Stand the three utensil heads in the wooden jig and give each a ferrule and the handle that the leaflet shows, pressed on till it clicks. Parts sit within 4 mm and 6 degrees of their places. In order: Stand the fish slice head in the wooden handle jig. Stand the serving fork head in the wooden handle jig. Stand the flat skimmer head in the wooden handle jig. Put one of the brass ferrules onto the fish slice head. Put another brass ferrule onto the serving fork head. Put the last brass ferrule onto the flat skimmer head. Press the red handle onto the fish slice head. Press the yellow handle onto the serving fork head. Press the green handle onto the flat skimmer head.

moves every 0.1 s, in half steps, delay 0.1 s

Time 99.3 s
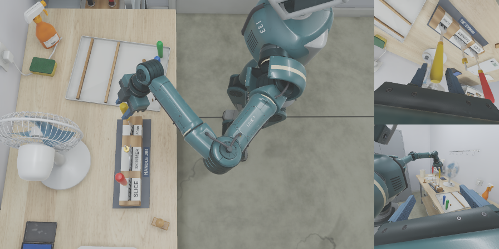C571 R542739500456507410412474541110e609795535 L458765352454587481539500408046e531725305

L546458536501502498500
L547472554502504497500e495474514
L545496572502504497500e482472524
L542516585501504496500e468478534
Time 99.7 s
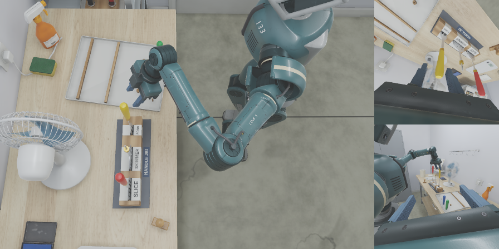C571 R543739500456507410412474541110e609795535 L468757362454587482537501407046e531721306

L538530591501506496500e461480544
L533536591502506497500e459482550
L533540588502506497500
L531542587502506497500
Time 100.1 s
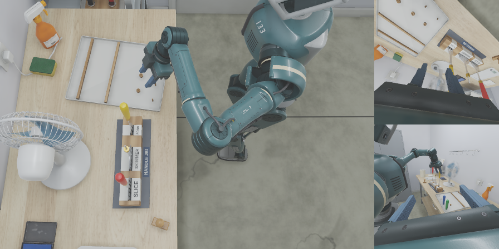C571 R542739500456507410412474541110e609795535 L476764381456588485533500406046e524716316

L527546586502506497500
L527548586501508498500
L525550585500508500500
L524554584500508500500e461504578
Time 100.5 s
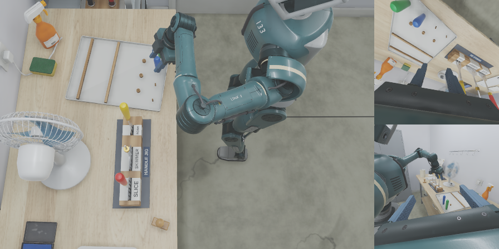C571 R542739500456507410412474541110e609795535 L483775400456589487528500404046e513715330

L522556582500508500500e465508583
L520556581502510501500e469516584
L519556580502510501500
L519556580500510503500
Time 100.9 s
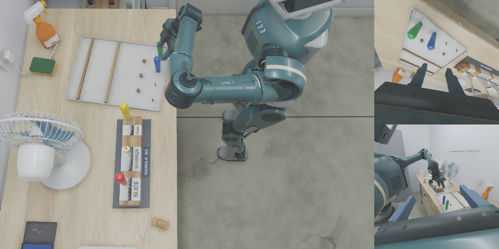C571 R542739500456507410412474541110e609795534 L488787418455589490522500402046e505717349

L516558581499512504500
L513560578499514504500
L506556566499512504500
L500548552499512504500
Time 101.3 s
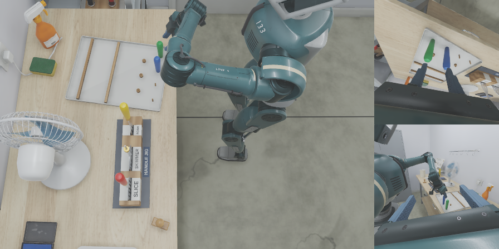C571 R542739500456507410412474541110e609795534 L491800436452587494513500401046e502724368

L497528528
L500510510
hold
hold
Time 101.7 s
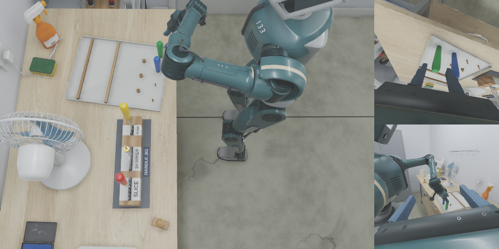C571 R542739500456507410412474541110e609795534 L491805441450587495509500400046e501729376

L476526495
L453552493
L455554494
L471542496
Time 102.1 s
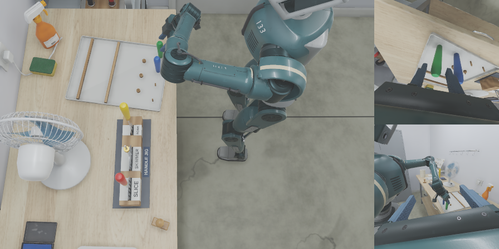C571 R542739500456507410412474541110e609795534 L485813441450587495509500400046e501732375

L487522498
hold
hold
hold
L500500500500500500460
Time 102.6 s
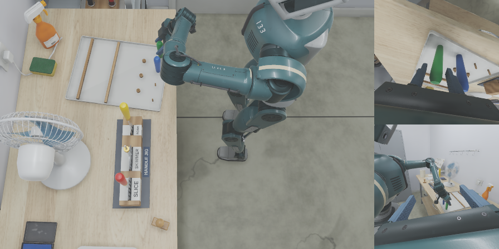C571 R542739500456507410412474541110e609795534 L482817440450587496509500400046e500736375

L500500500500500500460
L500500500500500500460
hold
hold
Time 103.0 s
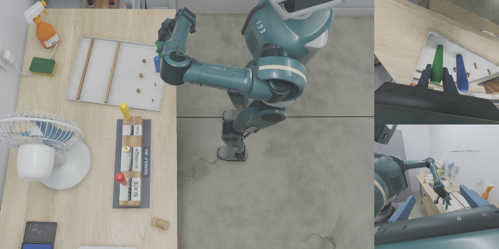C571 R542739500456507410412474541110e609795534 L482817440450587496509500400026e500736375

hold
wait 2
L500472500
L504444498
L515428486500502500500
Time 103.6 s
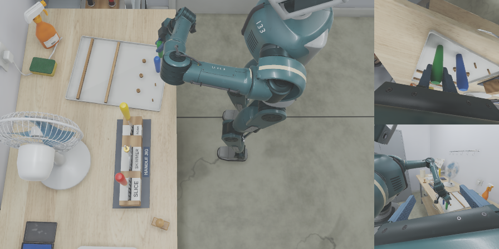C571 R542739500456507410412474541110e609795534 L482814440450587496509500400025e500735375

L528426471
L534426456
L533428440
L527432431499502502500
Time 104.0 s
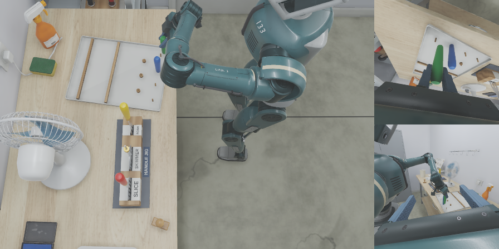C571 R542739500456507410412474541110e609795534 L487798434450587496508500400025e502724367

L519436425
L510440418e531462409
L503444414498500499500e537470404
L497448412e544482398
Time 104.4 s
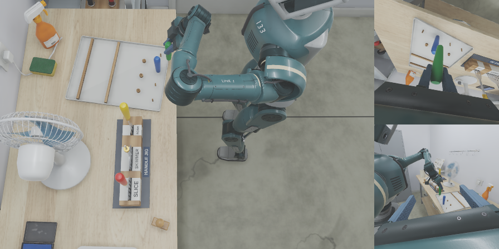C571 R542739500456507410412474541110e609795534 L492784418449586497507500400025e507715348

L491450410
L485452408
L482456408
L477460409
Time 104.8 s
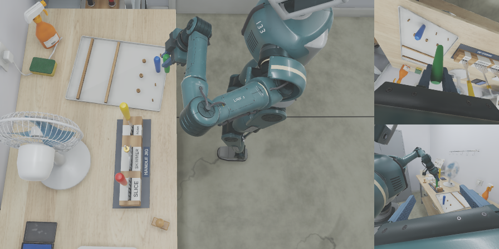C571 R543739500456507410412474541110e609796535 L490773398450586497506500400025e517714325

L474462410
L471462407e565528426
L468464408e562530438
L464468410e553534450
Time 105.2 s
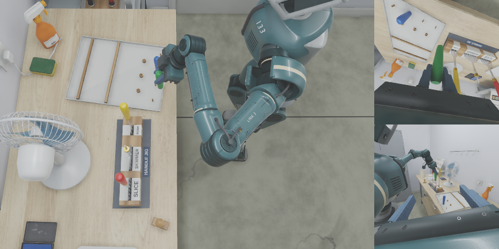C571 R542739500456507410412474541110e609795534 L484764378450587497506500400025e531720307

L463470412e548530461
L461470410
L459470409
L458474411
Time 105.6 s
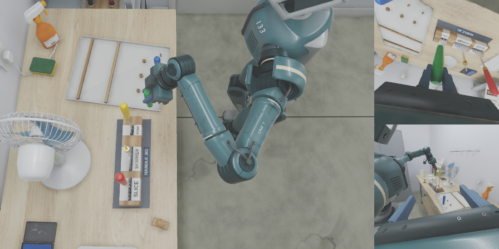C571 R542739500456507410412474541110e609795534 L476757358450587497506500400025e542727298

L455476411
L454478413
L453480414
L456486424
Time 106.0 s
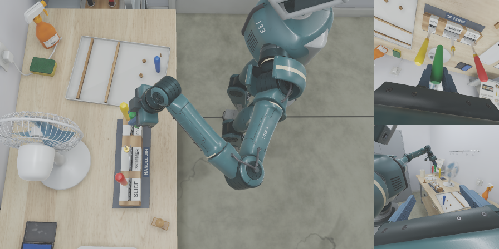C571 R542739500456507410412474541110e609795534 L466751338451587497506500400025e547731295

L463496439
L479510465
L493522490
L500516500502500501500
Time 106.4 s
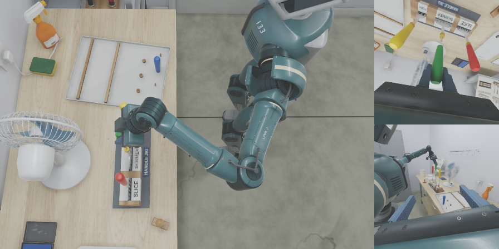C571 R542739500456507410412474541110e609795534 L458751325451587497506500400025e547732294

L502506501
hold
hold
L498506499498500499500
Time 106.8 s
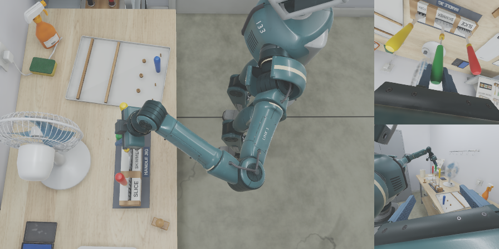C571 R542739500456507410412474541110e609795534 L458753325450587497506501400025e547733294

L497514498
L498516499
L500516500
L500516500
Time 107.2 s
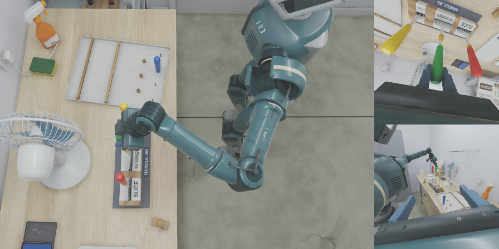C571 R542739500456507410412474541110e609795534 L457756325451587497506500400025e547734294

L500516500
hold
L500504500
L500500500
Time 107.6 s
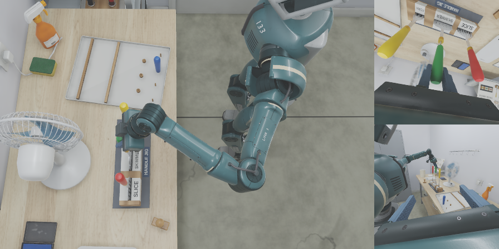C571 R542739500456507410412474541110e609795534 L457759325451587497506500400025e548735293

hold
L500502500
L497516500
L496530499
L496534499
L498532499
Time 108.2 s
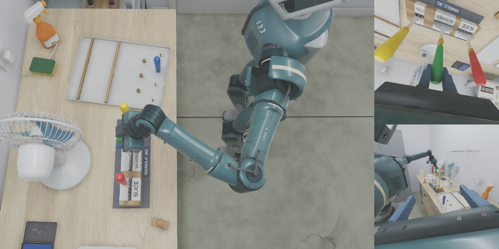C571 R542739500456507410412474541110e609795534 L457762325451587497506500400025e548735293

L497524500
L500518500
L498522499
L498528499
